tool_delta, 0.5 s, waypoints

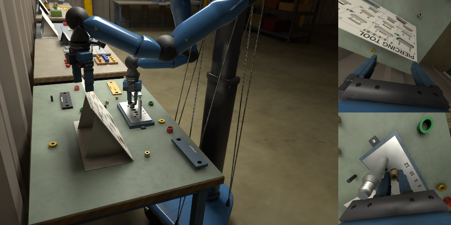R -167 630 1379, 0 100 0, 100 0 -1, 24. L -290 365 941, 0 100 0, 61 0 -79, 94. Base. Camera 691, 2 44 90, 100 -5 0

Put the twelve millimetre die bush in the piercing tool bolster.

R498499512500500500476 L500500500 B500500500
